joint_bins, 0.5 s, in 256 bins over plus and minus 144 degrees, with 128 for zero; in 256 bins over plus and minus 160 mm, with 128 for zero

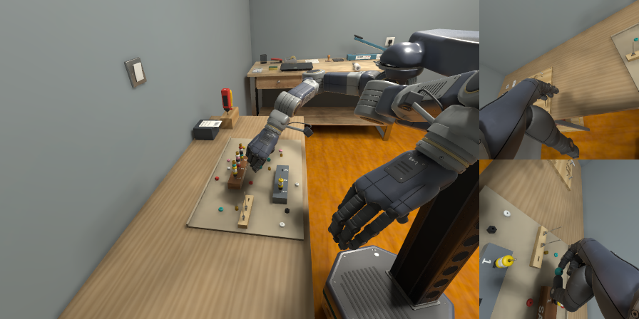R joints 56 83 -90 103 65 -53 -3, 543 -187 930, 27 -22 -94, 65 76 1, 3, tips 17 33 106, 18 59 107, 7 44 69, -10 41 62, -22 39 56. L joints -49 96 60 116 -75 -99 -63, 442 229 1088, 0 0 -100, -100 0 0, 96, tips 15 12 123, 21 -106 124, 4 -106 125, -13 -107 122, -28 -104 102. Torso joints 539. Base. Camera 669 457 1402, -9 -83 -55, -98 15 -8

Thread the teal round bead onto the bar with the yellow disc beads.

130 126 125 140 119 124 139 2 128 128 128 128 128 128 128 128 128 128 128 128 128 128 128 128 128 128 128 128 128 128 255 128 128 128 128 128 128 128 128 128 128 128 128 128 128 128 128 128 128 128
